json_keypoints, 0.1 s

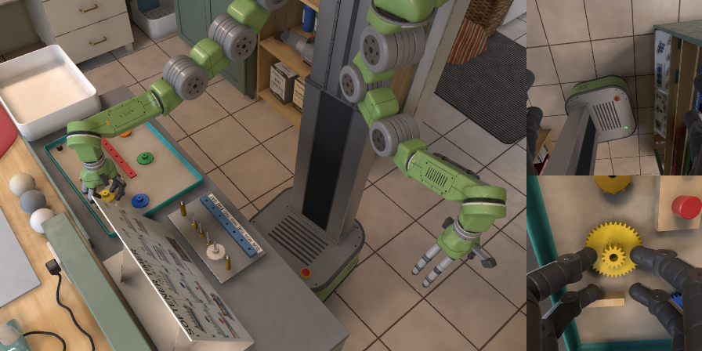R 658 -277 26, 0 0 -100, -99 17 0, 26, tips 18 -21 147, 18 21 146, -18 21 147, -18 -21 146. L 245 555 125, 0 0 -100, 96 -29 0, 126, tips 18 74 147, 18 -74 147, -18 -74 147, -18 74 147. Base. Camera 975 592 1135, -48 -42 -77, -68 74 2
{"right": {"points": [658.6, -277.2, 146.5, 681.2, -280.8, 26.4, 635.7, -272.8, 26.5], "thumb": [18.4, -21.2, 146.6], "index": [18.4, 21.0, 146.4], "middle": [-18.4, 21.0, 146.7], "ring": [-18.4, -21.1, 146.5]}, "left": {"points": [245.6, 555.1, 245.3, 315.1, 533.9, 125.1, 175.3, 576.2, 125.5], "thumb": [18.4, 74.0, 146.6], "index": [18.4, -74.1, 146.5], "middle": [-18.4, -74.1, 146.5], "ring": [-18.4, 74.1, 146.5]}, "base": [0.0, 0.0, 0.000]}

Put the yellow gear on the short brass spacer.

{"right": {"points": [658.5, -277.2, 146.5, 678.5, -280.4, 26.5, 638.4, -273.4, 26.6], "thumb": [18.4, -16.2, 146.5], "index": [18.4, 16.0, 146.4], "middle": [-18.4, 16.0, 146.7], "ring": [-18.4, -16.1, 146.5]}, "left": {"points": [245.6, 555.2, 245.2, 315.1, 533.9, 125.0, 175.3, 576.2, 125.4]}}
